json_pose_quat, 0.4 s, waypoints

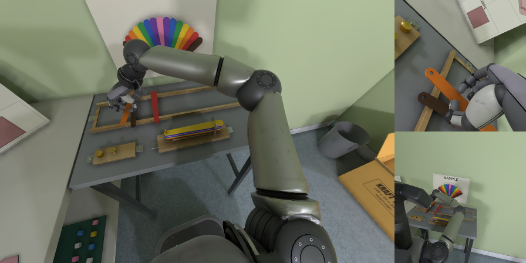R 526 79 53, 0 -1 -100, 33 94 -1, 7, tips 14 24 91, 15 51 92, 6 37 56, -8 34 51. Base. Camera 122 -26 389, 58 -21 -79, -34 -94 0
{"arm": {"position": [0.526, 0.079, 0.053], "rotation": [0.000, 0.170, 0.985, -0.003], "gripper": 0.007, "thumb": [0.014, 0.024, 0.091], "index": [0.015, 0.051, 0.092], "middle": [0.006, 0.037, 0.056], "ring": [-0.008, 0.034, 0.051]}, "base": [0.000, 0.000, 0.000]}

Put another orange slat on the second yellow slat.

{"arm": {"position": [0.464, 0.006, 0.083], "rotation": [0.001, 0.457, 0.889, -0.003], "gripper": 0.000, "thumb": [0.015, 0.029, 0.089], "index": [0.016, 0.046, 0.089], "middle": [0.006, 0.037, 0.053], "ring": [-0.008, 0.034, 0.048]}}
